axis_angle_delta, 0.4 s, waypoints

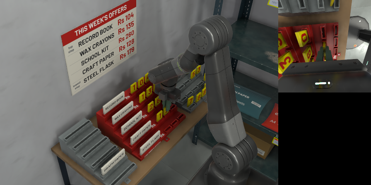R 446 -136 92, 0 1 -100, -100 2 0, 7. Base. Camera -133 760 1129, 48 -58 -67, -77 -64 0

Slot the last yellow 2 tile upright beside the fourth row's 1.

position: 0.0 0.0 0.0; rotation: -0.81 0.58 0.01 0.5; gripper: 2.2
base: 0.0 0.0 0.0
